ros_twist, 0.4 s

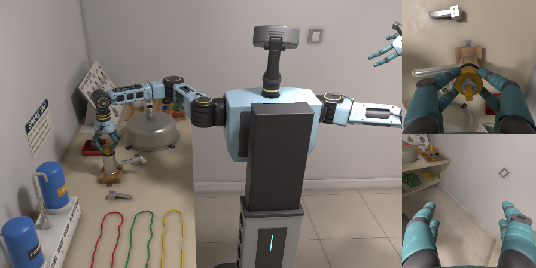R 265 -500 1353, 79 29 -53, 55 -72 42, 112, tips 19 -66 131, 19 66 131, -19 66 131, -19 -66 131. L 220 631 975, 0 0 -100, 11 99 0, 27, tips 19 22 131, 19 -22 130, -19 -23 131, -19 22 130. Base. Camera -1166 326 1808, 87 -6 -49, -7 -100 0

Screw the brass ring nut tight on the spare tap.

right_twist: {linear: {x: 0.000, y: 0.000, z: 0.000}, angular: {x: 0.00, y: 0.00, z: 0.00}}
right_gripper: {position: 0.112}
right_thumb: {thumb_x: 0.000, thumb_y: 0.000, thumb_z: 0.000}
right_index: {index_x: 0.000, index_y: 0.000, index_z: 0.000}
right_middle: {middle_x: 0.000, middle_y: 0.000, middle_z: 0.000}
right_ring: {ring_x: 0.000, ring_y: 0.000, ring_z: 0.000}
left_twist: {linear: {x: 0.001, y: 0.000, z: -0.001}, angular: {x: -0.01, y: 0.01, z: -2.07}}
left_gripper: {position: 0.010}
left_thumb: {thumb_x: -0.001, thumb_y: -0.015, thumb_z: -0.007}
left_index: {index_x: 0.000, index_y: 0.026, index_z: -0.014}
left_middle: {middle_x: 0.000, middle_y: 0.025, middle_z: -0.014}
left_ring: {ring_x: 0.000, ring_y: -0.025, ring_z: -0.014}
cmd_vel: {linear: {x: 0.000, y: 0.000}, angular: {z: 0.000}}
